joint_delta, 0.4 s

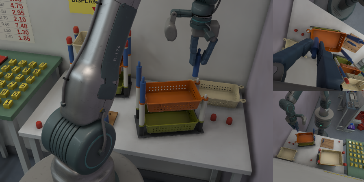R joints 12 24 96 1 60 -36, 564 -109 332, 0 1 -100, -40 91 1, 19. Torso joints 253. Base. Camera -328 -318 849, 73 35 -59, 45 -89 1

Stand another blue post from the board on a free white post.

R541571454499471544491 B500500500
